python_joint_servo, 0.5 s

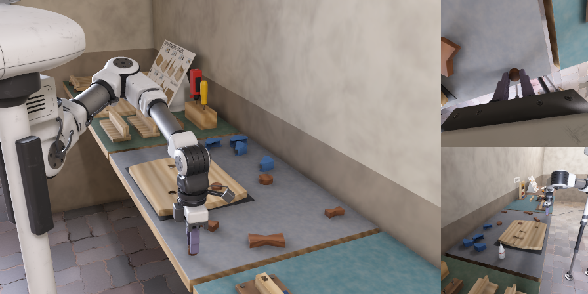R joints -19 104 103 136 89 70 -76, 470 -243 884, 0 0 -100, -64 -77 0, 22. Torso joints 666. Base. Camera -303 -833 1535, 77 51 -38, 56 -83 2
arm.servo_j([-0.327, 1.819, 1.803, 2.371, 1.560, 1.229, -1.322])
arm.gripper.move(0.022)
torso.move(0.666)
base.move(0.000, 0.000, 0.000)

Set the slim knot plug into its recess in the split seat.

arm.servo_j([-0.640, 1.870, 1.754, 2.359, 1.480, 1.228, -1.222])
arm.gripper.move(0.010)
